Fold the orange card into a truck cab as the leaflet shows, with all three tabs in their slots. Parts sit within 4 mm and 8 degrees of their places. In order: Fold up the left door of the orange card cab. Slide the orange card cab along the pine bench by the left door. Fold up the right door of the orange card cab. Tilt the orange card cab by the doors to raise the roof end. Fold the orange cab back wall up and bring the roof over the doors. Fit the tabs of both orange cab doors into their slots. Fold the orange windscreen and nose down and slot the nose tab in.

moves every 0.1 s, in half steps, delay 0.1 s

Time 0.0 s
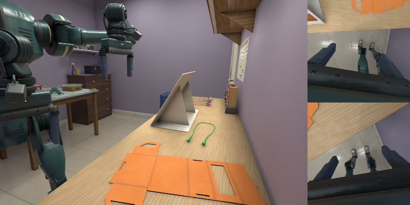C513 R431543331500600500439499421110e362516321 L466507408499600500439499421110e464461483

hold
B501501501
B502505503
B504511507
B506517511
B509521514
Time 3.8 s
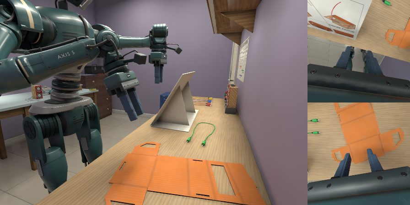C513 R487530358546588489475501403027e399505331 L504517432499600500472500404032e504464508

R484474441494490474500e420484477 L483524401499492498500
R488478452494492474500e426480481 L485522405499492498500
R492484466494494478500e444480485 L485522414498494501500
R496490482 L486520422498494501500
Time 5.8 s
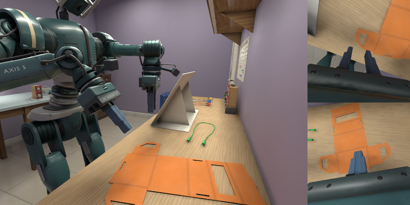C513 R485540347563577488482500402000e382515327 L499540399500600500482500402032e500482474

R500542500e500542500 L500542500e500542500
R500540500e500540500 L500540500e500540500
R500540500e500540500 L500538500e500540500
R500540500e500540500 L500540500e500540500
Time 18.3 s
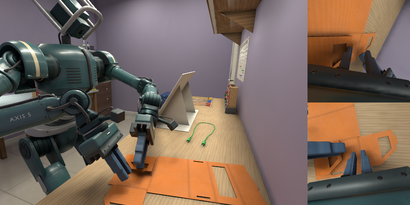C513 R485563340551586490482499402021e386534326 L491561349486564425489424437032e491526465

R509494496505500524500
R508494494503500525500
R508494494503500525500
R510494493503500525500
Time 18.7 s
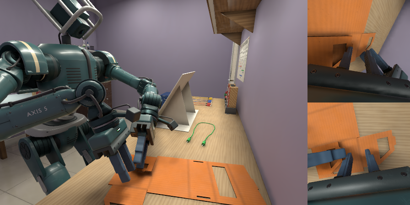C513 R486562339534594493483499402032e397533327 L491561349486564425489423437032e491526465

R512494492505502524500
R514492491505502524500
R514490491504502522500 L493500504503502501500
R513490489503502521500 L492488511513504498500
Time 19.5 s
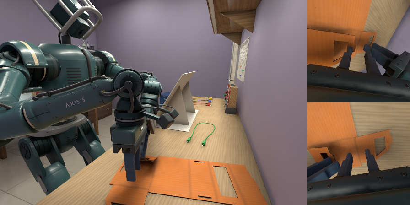C513 R489559337500600500482500402032e417526331 L492552354488579440487439422032e493515463

R499500498500500504500 L510464553537500493500
L512472556537500493500
L511480555537500493500
L510496548537500493500
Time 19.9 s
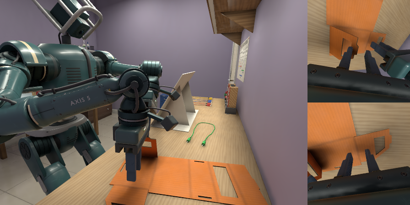C513 R489560337499600499482499402032e417525331 L494546365492591460485459410032e494504462

L510508539537500493500
L507514532537500493500
R500500500 L508516530537500493500
L506514526535500494500
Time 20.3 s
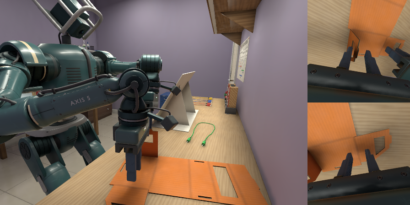C513 R489560337499600499482499402032e417525331 L495549373497599486483486403032e490499455

L505510520530500494500
L501506511518500496500
L500502504
hold
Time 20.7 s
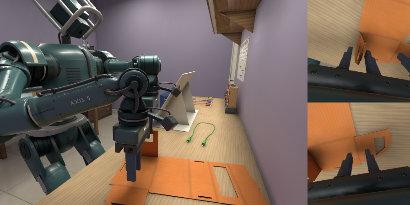C513 R489559337499600499482499402032e417525331 L496550375499600500483500401032e486498450

L502500499500500500468
hold
hold
hold
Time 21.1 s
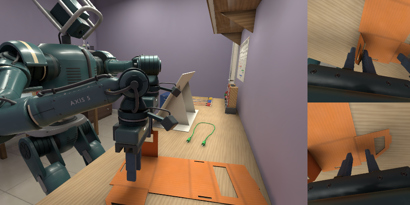C513 R489559337499600499482499402032e417525331 L496550375499600500483500401009e485498450

hold
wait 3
L501500502500502500500
R495500507500506500500 L503500512500506500500
R489500514500512500500e489496492 L507500523500510500500
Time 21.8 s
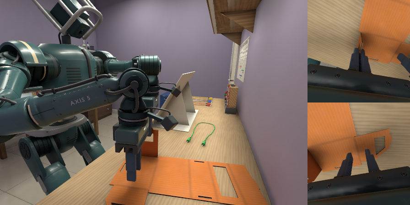C513 R489559337499600499481499402032e417525331 L496550376499600500481500402003e486498451

R484500521500514500500e485488487 L510500535500514500500
R480500528500514500500e482486486 L512500543500516500500
R476500534500516500500e482486486 L514500551500516500500
R473500536500516500500e480486485 L516500557500516500500
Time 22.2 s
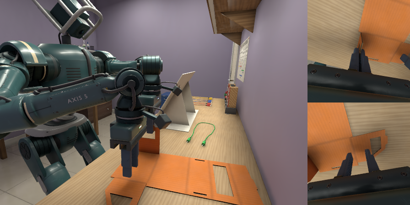C513 R485560343499600499470499405032e413522328 L499550385499600500470500405003e493498460

R472500538502516499500e480488487 L517500558500516500500
R472498538503518501500e485494492 L516500561503516501500
R472500538501518502500 L516500561503518501500
R472500538500516500500 L517500558500518500500
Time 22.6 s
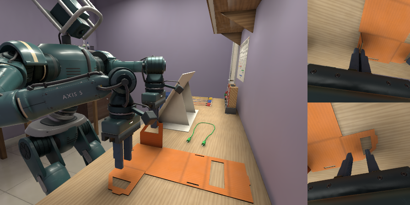C513 R479559350499600500459500409032e410521327 L502550396499600500460500408003e499498473

R475500535500516500500e488496495 L515500553500516500500
R476500529500516500500e492486493 L513500545500514500500
R483500524501514502500e496492495 L511500537502514499500
R486500518501512502500e496498497 L510500529502512499500
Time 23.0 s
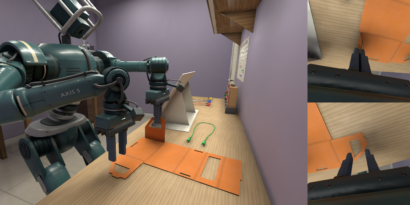C513 R474559357499600499448499415032e408520325 L505550408500600500448500414003e503498483

R494500510 L505500515500508500500
R497500504502502499500 L501500506501502502523
hold
R500500500500500500500 L499500498500500500500
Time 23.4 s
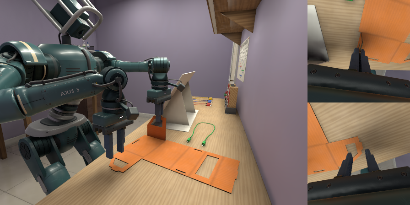C513 R473559359500600500445500416032e408520325 L506550410499600501446500416014e503498485

R500500500
L500500500
hold
L500496500
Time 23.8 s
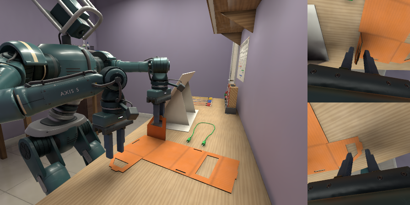C513 R473559359499600500445499416032e408520325 L506550410499600500445500416026e503498485

L500480500
L498462501
L497454504
L493458504499500498500
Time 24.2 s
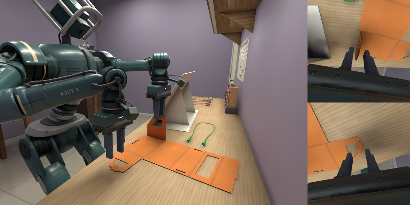C513 R473559359499600500445499416032e408520325 L505544410499600500445500416026e503495485

L472474502492500488500
L449492500484500477500
R500500500 L437500499479500470500
L443504497478500468475
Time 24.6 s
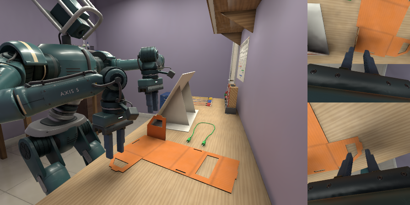C513 R473559359499600500445499416032e408520325 L495540410517598489445500416026e503492489

L469522491478500468500
L497540488478500468500
L510556488478500468500
L512564488478500468500
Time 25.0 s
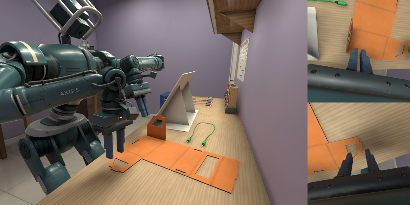C513 R473560359499600500445499416032e408520325 L494550408540588474446500416000e504495491

L509558487481502469500
L508546489482502473500
L504524494488500484500
L502508499
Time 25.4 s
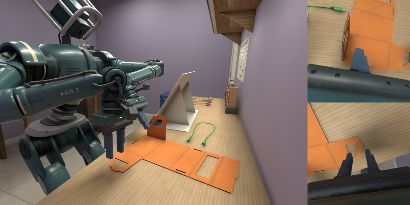C513 R473560359499600500445499416032e408520325 L496558406553577465446500416000e504501489

L500500500
hold
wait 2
R500516500 L510516497
R502534499 L517532494502500499500
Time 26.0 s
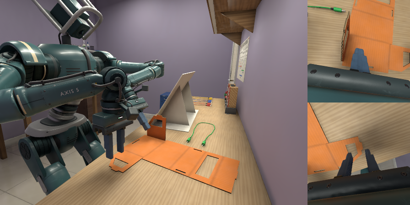C513 R473561359499600500445500416032e408520325 L497559406553577465446500416000e504502489

R501546497500502500500 L522542494
R501544497 L519542493502500499500
R500532500 L512534497
R502520499 L504524498
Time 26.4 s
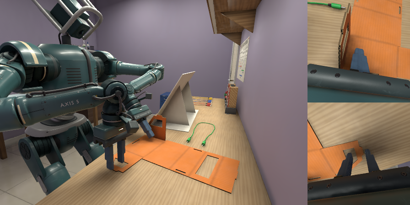C513 R473570358499600500445499417032e407524326 L500568405554577466446501416000e503506488

R500512500 L500516500
R501508502 L500514500
R504506503 L500516500
R506504504
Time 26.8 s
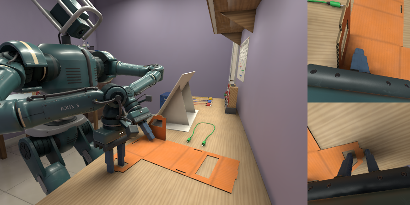C513 R473571359500600499444499417031e406524326 L501568405555576466446501416000e503507488

R508504507
R509502509
R506494508
R505484506502498499500
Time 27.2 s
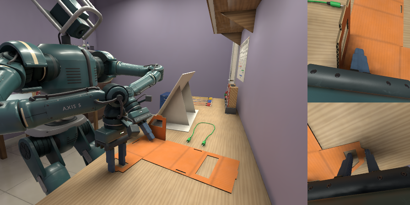C513 R474570359499600499444499417033e408525327 L501568405555576466446501416000e503507488

R505472506506500495500
R506468508512500492500
R510464511519500489500
R511458514523498484500
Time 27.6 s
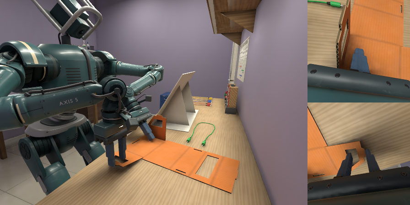C513 R474564360504600506444507417033e406523325 L501568405555576466446501416000e503507488

R515454522529498481500
R518452527532500480500
R523454533534500479500
R526456541533500477500
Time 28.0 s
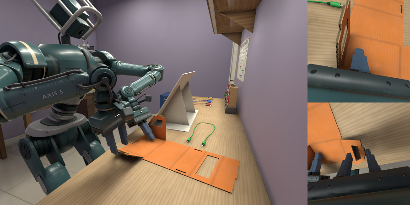C513 R477554364517595526447531421034e400522323 L501568405555576466446502416000e503507488

R533462549533498477500
R534468550531498481500e499508503
R535468550527500482500
R538476555522500485500
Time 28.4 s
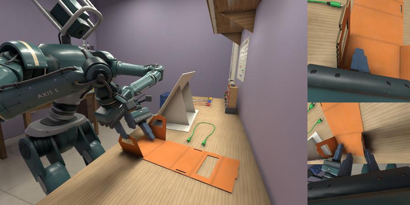C513 R484545376531583547455556431032e400524324 L501568405555576466446501416000e503507488

R541490560519500489500
R541502562517500489500
R540514559515500490500
R538524555514500491500
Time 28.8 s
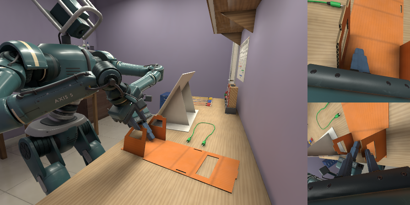C513 R493546389537574556459567438032e407529328 L501568405555576466446501416000e503507488

R535534550514502491500
R530540543512502492500
R524544535510500493500
R519544529509500496500
